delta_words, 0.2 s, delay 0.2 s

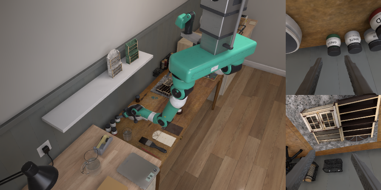R 253 1231 1742, -23 87 43, -83 5 -55, 80. L -176 1302 1295, -56 69 46, -63 0 -78, 49. Base. Camera 1395, 0 65 76, 100 0 0

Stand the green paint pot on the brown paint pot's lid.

R right 0 tipaway 0 L left 26 down 33 away 19 tipaway 0 B500500500
